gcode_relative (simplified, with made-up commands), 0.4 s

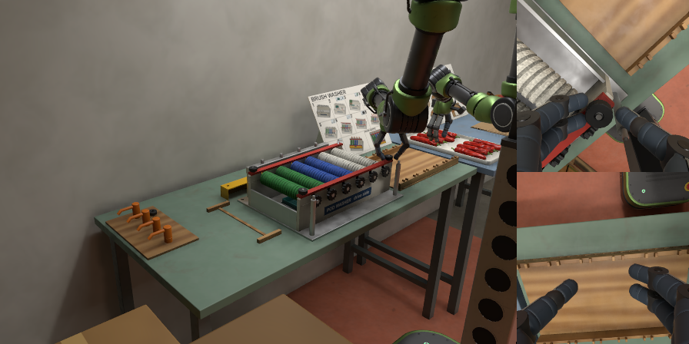R 363 -400 164, 0 0 -100, 0 100 0, 53, tips 0 -35 145, 12 35 147, -12 35 147. L 400 -146 136, 0 0 -100, -76 -65 0, 29, tips 0 22 144, 12 -24 147, -12 -24 146. Base. Camera -476 1200 719, 70 -60 -39, -65 -76 0

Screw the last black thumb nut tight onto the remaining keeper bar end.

T1 G91 G1 X0.0 Y0.0 Z0.0 A0.0 B0.0 C0.0 S53.4
T2 G91 G1 X1.5 Y4.1 Z14.7 A0.1 B0.0 C1.0 S32.2
T2 M100 (thumb) 0.0 1.4 0.0
T2 M100 (middle) 0.0 -1.4 0.8
